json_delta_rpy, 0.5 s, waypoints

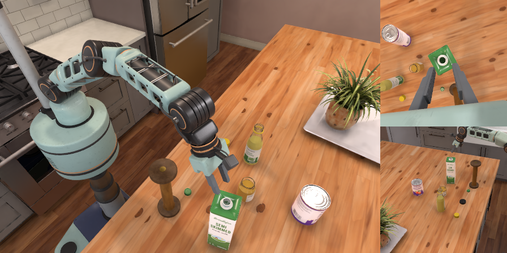R 50 -813 320, 1 -42 -91, -100 -3 0, 32. Camera -238 -965 858, 53 47 -71, 65 -76 -2

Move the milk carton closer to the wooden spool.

{"arm": {"position": {"x": 7.2, "y": 0.9, "z": 0.0}, "rotation": {"roll": 0.0, "pitch": 0.1, "yaw": 0.0}}}
